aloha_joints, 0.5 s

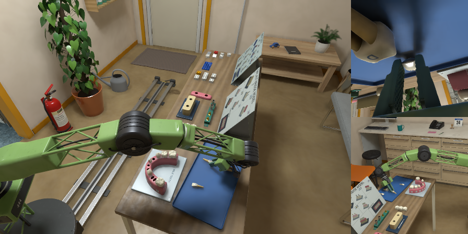R joints 5 69 45 24 94 37, 1056 12 13, -41 44 -80, -73 -69 0, 19. Torso joints 535. Base. Camera 779 -595 913, 11 73 -68, 99 -15 0
[0.086, 1.211, 0.790, 0.418, 1.646, 0.651, 0.18, 0.535, 0.000, 0.000, 0.000]

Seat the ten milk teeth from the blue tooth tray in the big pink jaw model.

[0.083, 1.186, 0.807, 0.403, 1.638, 0.659, 0.00, 0.535, 0.000, 0.000, 0.000]
